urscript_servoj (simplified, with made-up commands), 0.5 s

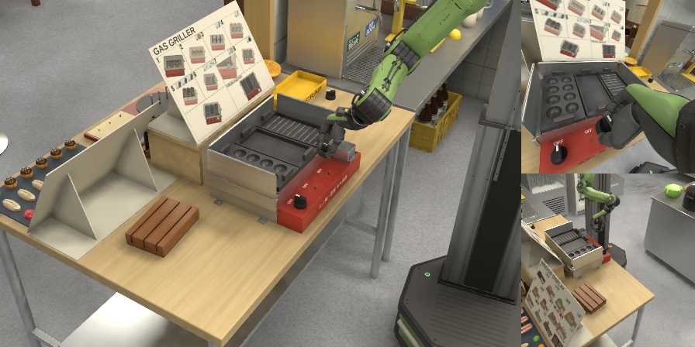R joints 0 36 97 -113 144, 357 -488 1017, 24 -24 -94, -78 -62 -5, 28, tips 15 24 124, 24 66 125, 6 68 125, -10 43 56. Torso joints 930. Base. Camera 1743 -78 2008, -73 -32 -60, -40 92 0
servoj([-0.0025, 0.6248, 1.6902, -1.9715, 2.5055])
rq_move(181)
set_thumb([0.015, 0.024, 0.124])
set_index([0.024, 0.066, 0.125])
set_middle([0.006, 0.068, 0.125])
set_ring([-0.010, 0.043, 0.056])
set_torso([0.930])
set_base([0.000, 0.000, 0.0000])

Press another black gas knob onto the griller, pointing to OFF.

servoj([0.2414, 0.5296, 1.2015, -1.9653, 2.3799])
rq_move(219)
set_thumb([0.016, 0.047, 0.118])
set_index([0.022, 0.056, 0.121])
set_middle([0.006, 0.057, 0.121])
set_ring([-0.010, 0.044, 0.056])
set_base([0.000, 0.000, 0.0005])
